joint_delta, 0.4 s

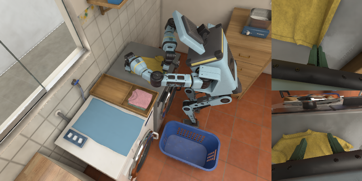R joints 142 -3 -97 104 -83 81 -75, 387 93 895, 17 -1 -98, 0 100 -1, 58. L joints 124 17 -86 54 87 -84 37, 699 139 876, 15 -9 -98, 1 100 -9, 3. Torso joints 320. Base. Camera 250 1072 2023, 24 -53 -82, -95 -28 -10

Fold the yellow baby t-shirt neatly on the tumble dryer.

R497492543425531506439491 L500500500501500500500501 B500500500
